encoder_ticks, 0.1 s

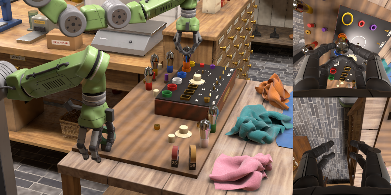R joints -2 -16 91 38 118 150 30, 503 -179 152, 0 0 -100, 0 100 0, 40, tips 18 -28 146, 18 28 146, -18 28 146, -18 -28 146. L joints 44 42 38 28 54 -139 -155, 502 606 176, 0 0 -100, 96 27 0, 30, tips 18 23 145, 18 -24 146, -18 -5 145, -18 4 145. Torso joints 748. Base. Camera 1036 -1121 821, -34 84 -43, 93 38 0
2022,1871,3085,2482,3389,3759,2392,40,18,-28,146,18,28,146,-18,28,146,-18,-28,146,2551,2526,2486,2368,2657,464,283,30,18,23,145,18,-24,146,-18,-5,145,-18,4,145,748,0,0,2048

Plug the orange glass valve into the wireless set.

2021,1872,3084,2481,3389,3759,2392,40,18,-28,146,18,28,147,-18,28,147,-18,-28,147,2551,2519,2466,2383,2639,487,265,16,18,-15,124,16,29,108,-18,40,102,-18,-41,101,748,0,0,2048
